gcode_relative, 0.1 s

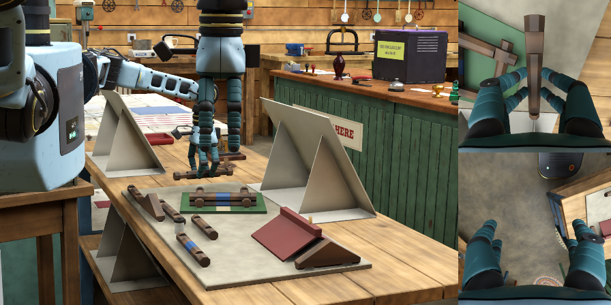R 377 -257 349, 0 0 -100, 0 100 0, 112, tips 19 -66 131, 19 66 131, -19 66 131, -19 -66 131. L 324 676 74, 0 0 -100, -41 91 0, 15, tips 19 15 129, 19 -16 130, -19 -16 130, -19 15 129. Base. Camera 384 -1210 516, 1 98 -20, 100 0 1

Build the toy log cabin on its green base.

T2 G91 G1 X8.8 Y-10.9 Z0.6 A-0.2 B0.0 C-4.1 S0.3
